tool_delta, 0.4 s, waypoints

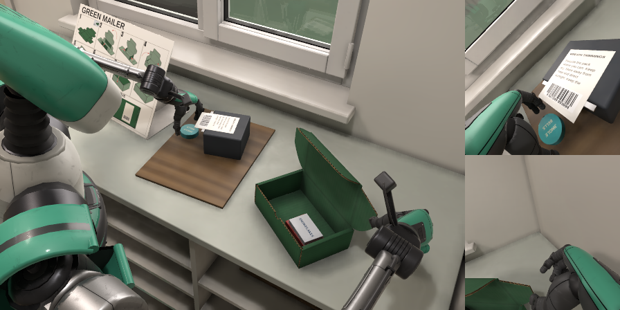R 309 649 554, -16 69 70, 97 0 22, 24, tips 15 19 124, 15 74 126, 6 43 74, -10 40 66, -21 39 59. L -123 794 1038, -1 100 0, -63 -1 -78, 73, tips 15 -3 124, 23 -91 126, 6 -90 125, -10 -40 66, -22 -39 60. Base. Camera 1618, 1 66 75, 100 -1 0

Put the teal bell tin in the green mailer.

R501500500t500500500i500500500m500500500r500500500l500500500 L502500524500500500501t500501500i500500500m500499500r500500499l501499499 B500500500
